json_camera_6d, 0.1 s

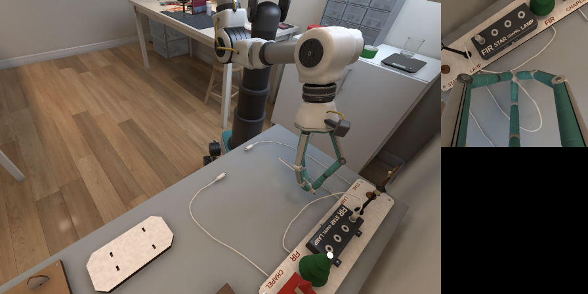R 212 90 510, 9 90 42, -92 -8 38, 7, tips 0 -10 197, 8 5 199, -8 5 198. Base. Camera 473, 5 -72 -70
{"arm": {"position": [0.212, 0.090, 0.510], "rotation": [-0.374, 0.419, -0.827, -0.923, -0.079, 0.378], "gripper": 0.007, "thumb": [0.000, -0.010, 0.197], "index": [0.008, 0.005, 0.199], "middle": [-0.008, 0.005, 0.198]}, "base": [0.000, 0.000, 0.000]}

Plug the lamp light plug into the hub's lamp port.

{"arm": {"position": [0.212, 0.094, 0.482], "rotation": [0.048, 0.373, -0.927, -0.999, 0.037, -0.037], "gripper": 0.019, "thumb": [0.000, 0.005, 0.192], "index": [-0.020, -0.008, 0.185], "middle": [0.020, -0.007, 0.184]}, "base": [0.000, 0.000, 0.000]}
